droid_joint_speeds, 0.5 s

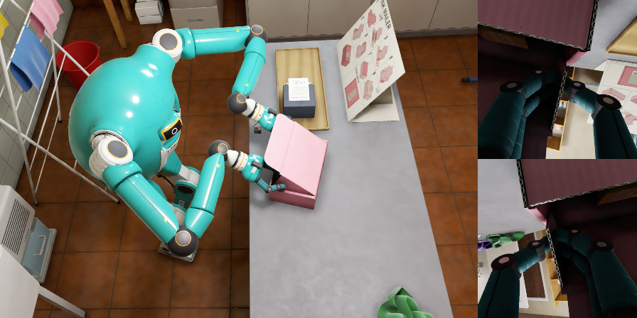R joints 76 48 -58 127 12 -95 1, 559 -96 115, 87 1 -50, 7 99 15, 0, tips 0 -13 145, 12 2 144, -12 5 146. L joints 87 54 -72 128 16 -92 13, 561 111 114, 87 2 -49, -10 98 -14, 0, tips 0 10 145, 12 -4 145, -12 -7 146. Torso joints 424. Base. Camera 707 -810 1386, -21 51 -84, 96 27 -7

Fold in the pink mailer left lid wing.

[0.00, 0.00, 0.00, 0.01, 0.00, 0.00, 0.00, 0.77, 0.000, -0.042, 0.003, 0.000, 0.047, 0.006, 0.000, 0.050, 0.003, 0.00, 0.00, 0.00, 0.01, 0.00, -0.01, 0.00, 0.78, 0.000, 0.043, 0.004, 0.000, -0.043, 0.004, 0.000, -0.041, 0.003, 0.000, 0.000, 0.000, 0.000]
